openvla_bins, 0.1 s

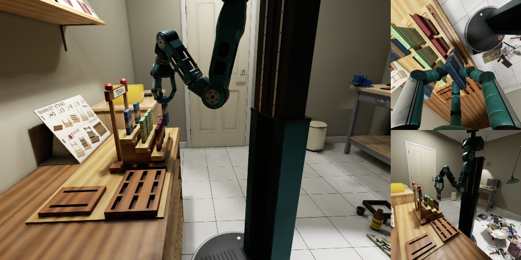R -135 -131 926, -1 94 34, 46 31 -83, 24, tips 0 -23 152, 14 8 152, -20 11 152. Base. Camera 472, -3 -95 -32

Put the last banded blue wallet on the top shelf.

118 117 135 127 125 133 17 128 128 128 128 128 128 128 128 128 128 128 128
